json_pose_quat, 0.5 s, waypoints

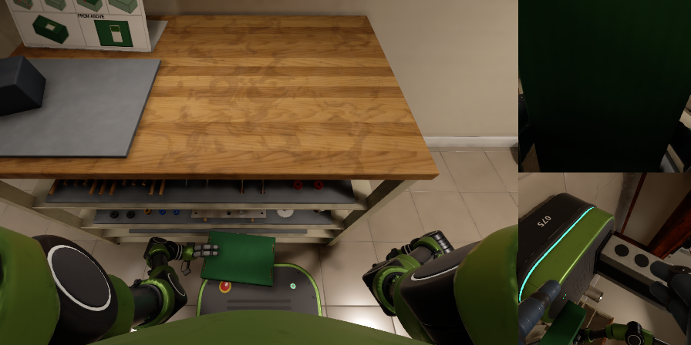R 147 -429 361, -68 68 -27, -52 -19 83, 92, tips 0 -55 145, 12 54 147, -12 54 147. L 269 167 296, 0 -100 0, 1 0 -100, 100, tips 0 60 146, 12 -57 147, -12 -58 147. Base. Head 0 60. Camera 98 -1 1249, 50 0 -87, 0 -100 0
{"right": {"position": [0.147, -0.429, 0.361], "rotation": [0.080, 0.486, -0.630, -0.600], "gripper": 0.092, "thumb": [0.000, -0.055, 0.145], "index": [0.012, 0.054, 0.147], "middle": [-0.012, 0.054, 0.147]}, "left": {"position": [0.269, 0.167, 0.296], "rotation": [0.000, 0.004, 0.706, -0.708], "gripper": 0.100, "thumb": [0.000, 0.060, 0.146], "index": [0.012, -0.057, 0.147], "middle": [-0.012, -0.058, 0.147]}, "base": [0.000, 0.000, 0.000], "head": [-0.001, 1.046]}

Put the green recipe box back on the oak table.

{"right": {"middle": [-0.012, 0.055, 0.147]}, "left": {"gripper": 0.083, "thumb": [0.000, 0.051, 0.146], "index": [0.012, -0.048, 0.146], "middle": [-0.012, -0.048, 0.147]}, "head": [-0.003, 1.046]}
